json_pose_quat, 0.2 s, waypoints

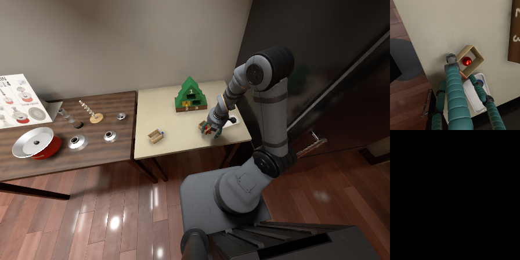R 436 -19 834, 17 10 -98, 85 49 19, 81. Camera 9 156 1541, 54 -10 -84, -18 -98 0
{"arm": {"position": [0.436, -0.019, 0.834], "rotation": [0.048, 0.500, 0.861, 0.084], "gripper": 0.081}}

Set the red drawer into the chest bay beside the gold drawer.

{"arm": {"position": [0.436, -0.019, 0.829], "rotation": [0.052, 0.500, 0.860, 0.086], "gripper": 0.060}}
